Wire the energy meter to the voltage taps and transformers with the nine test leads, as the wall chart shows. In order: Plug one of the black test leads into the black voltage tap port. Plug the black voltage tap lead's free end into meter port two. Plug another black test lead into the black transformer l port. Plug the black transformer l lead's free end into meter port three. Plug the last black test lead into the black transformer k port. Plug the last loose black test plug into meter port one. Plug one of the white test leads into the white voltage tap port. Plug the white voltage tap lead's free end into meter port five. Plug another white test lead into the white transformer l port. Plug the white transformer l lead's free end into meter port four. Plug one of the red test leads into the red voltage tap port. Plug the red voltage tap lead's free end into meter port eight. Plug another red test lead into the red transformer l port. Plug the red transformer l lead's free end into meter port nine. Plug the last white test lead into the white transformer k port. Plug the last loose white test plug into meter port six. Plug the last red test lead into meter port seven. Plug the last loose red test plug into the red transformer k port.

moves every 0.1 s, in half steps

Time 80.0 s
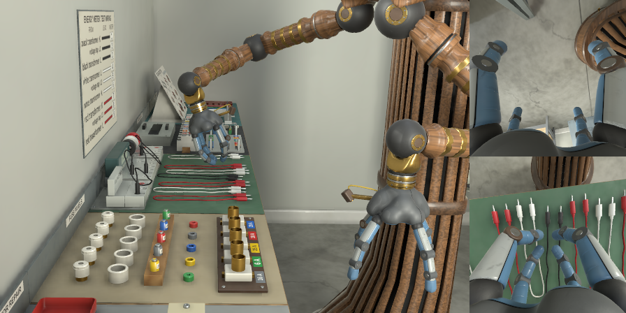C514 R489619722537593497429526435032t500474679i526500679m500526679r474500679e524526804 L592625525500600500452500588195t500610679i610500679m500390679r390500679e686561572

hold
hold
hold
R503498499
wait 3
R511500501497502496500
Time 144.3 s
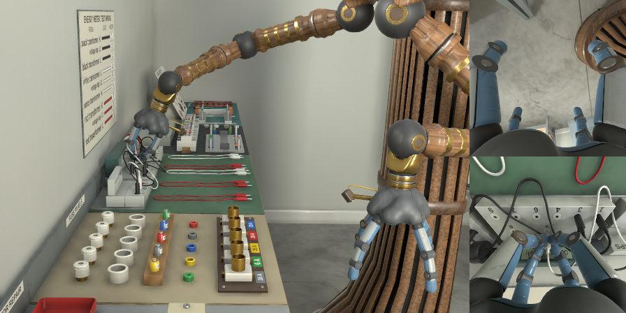C514 R419617711459591496439470427008t500487677i512500677m502515677r485498678e512523790 L592625525500600500452500588195t500610679i610500679m500390679r390500679e686561572

hold
hold
R503498502i476500484m498474483
R503488502
R499476502502502505500t500513492i479500487m498477486r524502485e495484502
R497468501506504510500t500510494i484500490m498482489r519502489
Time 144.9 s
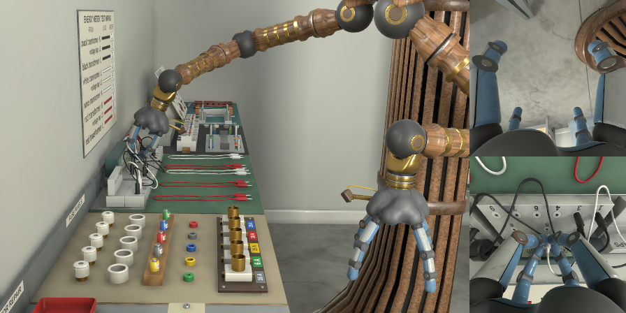C514 R419616711459591496439470427008t500487677i512500677m502514677r485498678e512521790 L592625525500600500452500588195t500610679i610500679m500390679r390500679e686561572

R496464500
R493460501501500503500
R492464502
R495472502
R497482501
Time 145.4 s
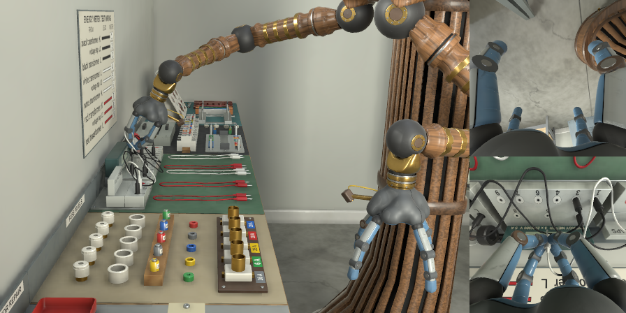C514 R416606711455590499439469427009t500487677i512500677m502515677r485498678e511517791 L592625525500600500452500588195t500610679i610500679m500390679r390500679e686561572

hold
hold
hold
R499488502
R497476501e493482496
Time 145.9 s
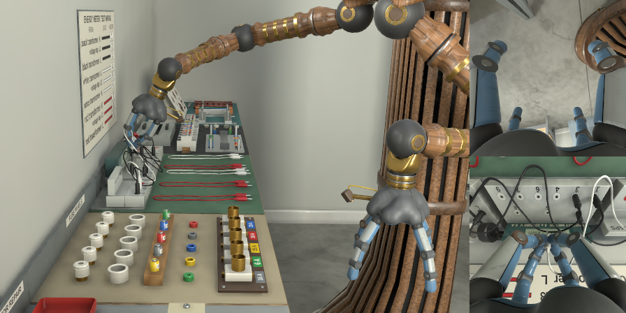C514 R416603711455589499440469427009t500487677i512500677m502515677r485498678e511516791 L592625525500600500452500588195t500610679i610500679m500390679r390500679e686561572

R496470500
R496470500
R499476502
R501484503
R501492503
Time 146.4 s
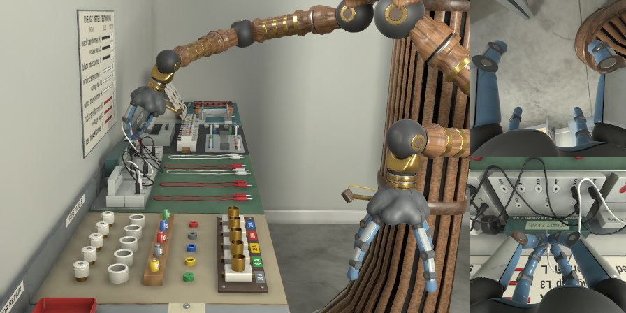C514 R415598711455590499440469427009t500487677i512500677m502515677r485498678e510512791 L592625525500600500452500588195t500610679i610500679m500390679r390500679e686561572

hold
hold
hold
R502508501
R503518502
R503528502
